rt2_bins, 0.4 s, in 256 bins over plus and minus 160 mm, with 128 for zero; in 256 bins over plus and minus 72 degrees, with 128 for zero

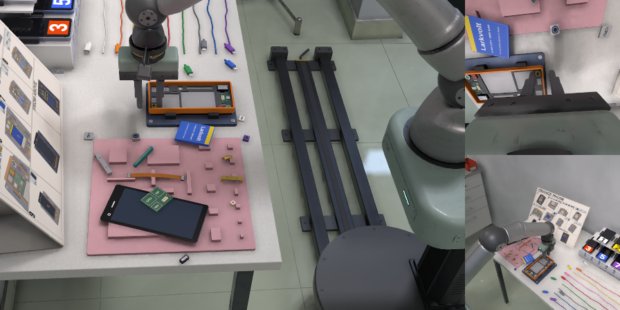R 639 -94 27, -1 0 -100, 100 0 -1, 28. Camera 645 898 918, -13 -68 -72, -99 10 8

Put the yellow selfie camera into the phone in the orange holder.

0 125 124 129 128 128 128 191
